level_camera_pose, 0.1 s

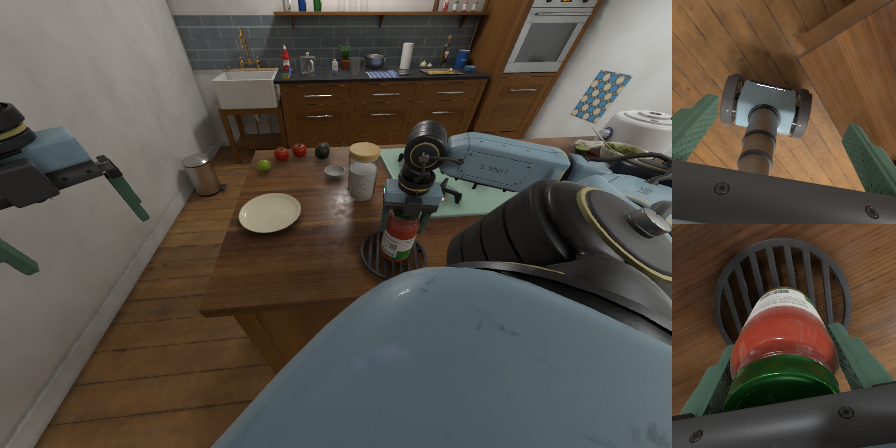R 160 383 391, 1 100 5, 99 0 -13, 76. L -329 216 205, 0 100 0, 63 0 77, 110. Camera 500, 0 69 72, 100 0 0
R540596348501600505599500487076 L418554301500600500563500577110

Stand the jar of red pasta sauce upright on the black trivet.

R540596348501600505599500487066
